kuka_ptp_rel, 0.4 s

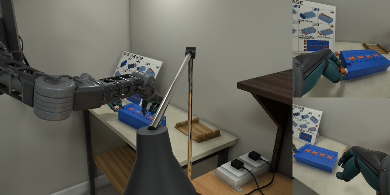R joints 72 54 -81 91 90 -43 19, 609 -184 144, -14 35 -93, 93 36 0, 20, tips 15 29 124, 24 64 125, 6 64 125, -10 40 66. L joints 6 27 -30 115 7 -57 80, 532 103 54, 26 -58 -77, -91 -42 1, 6, tips 15 -33 124, 16 -63 125, 6 -44 67, -10 -41 59. Torso joints 429. Base. Camera 271 -1178 595, 29 89 -34, 95 -31 0

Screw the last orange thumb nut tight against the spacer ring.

R: PTP_REL {A1 -0.04, A2 -0.01, A3 -0.02, A4 -0.01, A5 -0.02, A6 0.05, A7 0.00}
R: GRIP(20.7)
L: PTP_REL {A1 -6.42, A2 -2.07, A3 -0.87, A4 0.24, A5 -21.38, A6 11.12, A7 3.27}
L: GRIP(0.0)
L: SET_middle({middle_x 0.1, middle_y -1.1, middle_z -2.2})
L: SET_ring({ring_x 0.0, ring_y -1.1, ring_z -1.0})
